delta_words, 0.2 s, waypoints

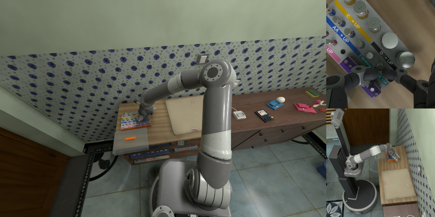R -157 739 512, -24 96 17, 56 0 83, 6, tips 0 -17 158, 30 115 165, 0 13 161, -30 117 163. Base. Camera 1652, 0 78 63, 100 0 0

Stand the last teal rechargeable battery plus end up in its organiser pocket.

R down 5 near 1 tipnear 3 tipright 5 close 3t500501499i500505496m500498499r500500500 B500500500
